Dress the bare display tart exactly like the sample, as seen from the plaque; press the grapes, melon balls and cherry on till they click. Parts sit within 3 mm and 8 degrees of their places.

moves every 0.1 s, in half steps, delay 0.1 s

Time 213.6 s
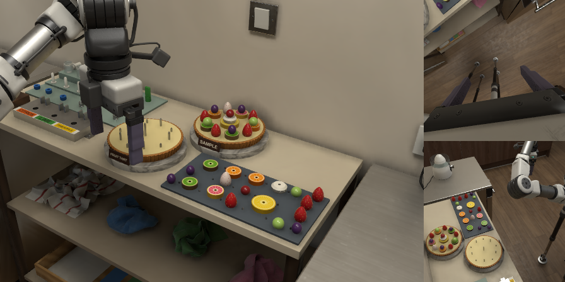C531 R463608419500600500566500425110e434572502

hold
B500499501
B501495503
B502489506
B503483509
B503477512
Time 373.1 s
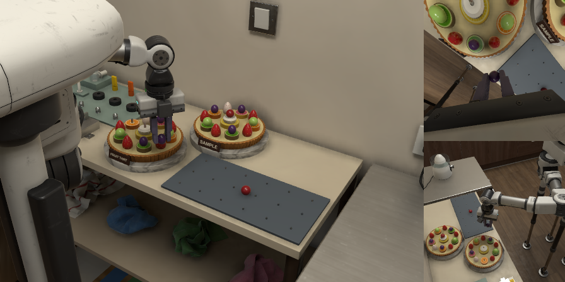C531 R471658514500600500593500538022e388591480

R443482599
R444492602
R444498602
R444504598
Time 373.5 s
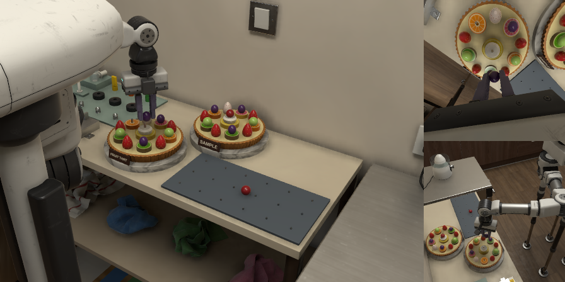C531 R459654534501600499593500538022e387592479

R448508593
R459516574
R472520551
R487520525
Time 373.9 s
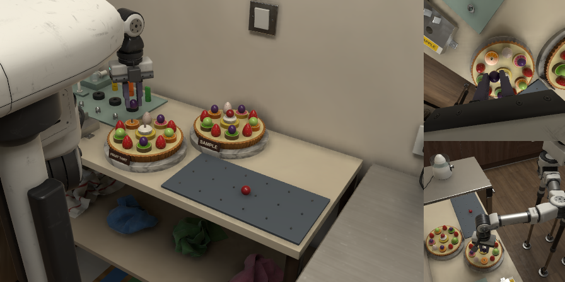C531 R448655552501600499592500538022e391595482

R497516508
hold
hold
hold
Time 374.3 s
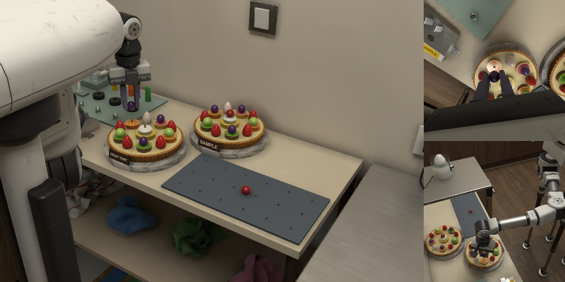C531 R447658555500600500593500538022e392597483

R500500500
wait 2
R500520500
R500538500
R500548500
R500544500
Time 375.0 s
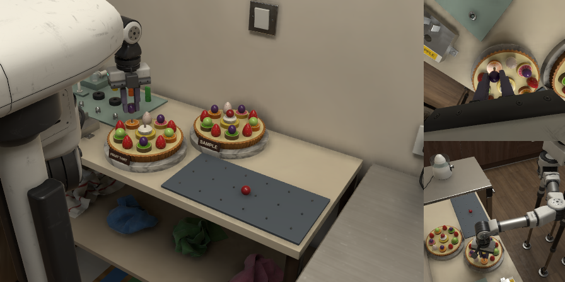C531 R446660555500600500592500538022e392599484

R500534500
R500522500
R500518500
R500522500
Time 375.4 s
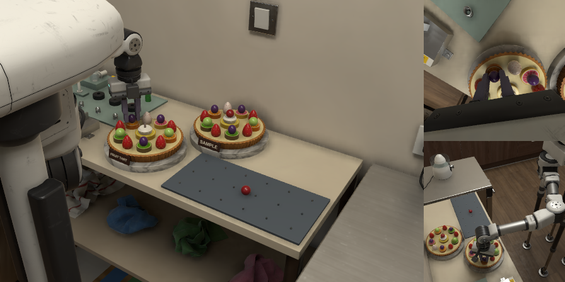C531 R446668556500600500592500538022e392602484

R500528500
R500532500
R500532500
hold
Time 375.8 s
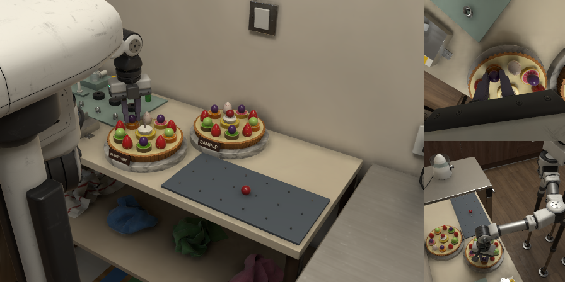C531 R447669555501600501592499538022e392602484

hold
R500514500
R500500500
R500496500
hold
